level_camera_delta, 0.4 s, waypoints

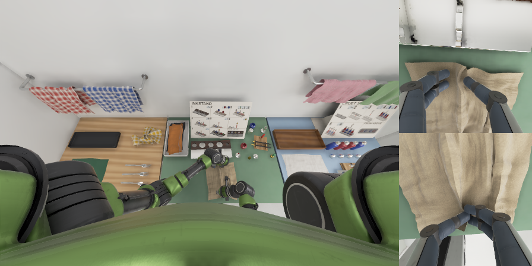R 153 944 51, 0 100 0, 100 0 0, 0, tips 0 -1 139, 12 6 143, -12 9 144. L 143 942 230, 0 100 0, 100 0 0, 25, tips 0 5 146, 12 -37 147, -12 -38 147. Base. Head 0 63. Camera 960, 0 89 46, 100 0 0

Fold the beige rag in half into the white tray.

R500502500500501499500t500514492i500486493m500485494 L499502500500500500475t500471482i500529493m500528493 B500500500
